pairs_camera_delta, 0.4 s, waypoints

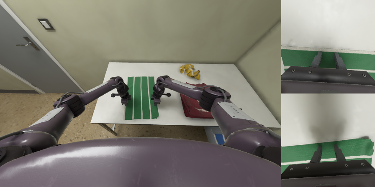R 129 80 840, 0 53 85, 0 85 -53, 38. L -125 84 839, 0 54 84, 0 -84 54, 38. Base. Head 0 57. Camera 1566, 0 -54 -84

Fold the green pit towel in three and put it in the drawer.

R: position x=+0 y=+1 z=+2 grip=-10 | L: position x=+0 y=+2 z=+3 rotation rx=-0.1 ry=+0.1 rz=+0.0 grip=-10 | base forward=+0 left=+0 turn_left=+0.0
